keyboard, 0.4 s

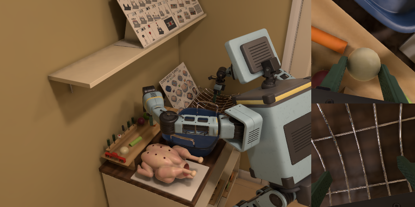R 397 1010 1828, -13 99 7, 48 0 88, 110. L -88 942 1446, 0 100 1, -4 1 -100, 52. Base. Camera 1097, -3 49 87, 100 7 0

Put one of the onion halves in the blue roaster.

L> d79 r10 w27 e12 x3
